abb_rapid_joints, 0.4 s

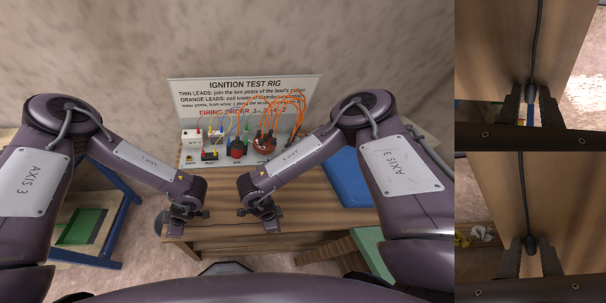R joints 98 15 -135 119 -73 -8 -79, 315 -202 15, 0 -42 -91, 100 0 0, 22. L joints 99 13 -136 118 -71 -7 -80, 319 197 15, 1 42 -91, -100 3 0, 22. Torso joints 734. Base. Head -3 48. Camera 133 -5 644, 66 -4 -75, -6 -100 0
T_ROB_R: MoveAbsJ [98.0,15.0,-134.8,118.6,-73.3,-8.2,-79.5], vmax, fine, tool0;
T_ROB_R: g_MoveTo 22.1;
T_ROB_L: MoveAbsJ [99.5,12.9,-136.2,118.3,-71.4,-7.4,-80.2], vmax, fine, tool0;
T_ROB_L: g_MoveTo 22.1;
Set_torso [734.4];
Set_base [0.0,0.0,0.0];
Set_head [-3.3,48.1];

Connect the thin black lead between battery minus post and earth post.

T_ROB_R: MoveAbsJ [97.9,15.0,-134.9,118.4,-73.2,-8.2,-79.6], vmax, fine, tool0;
T_ROB_R: g_MoveTo 0.1;
T_ROB_L: MoveAbsJ [99.2,12.8,-136.3,117.9,-71.2,-7.4,-80.5], vmax, fine, tool0;
T_ROB_L: g_MoveTo 0.1;
Set_base [0.2,0.1,0.0];
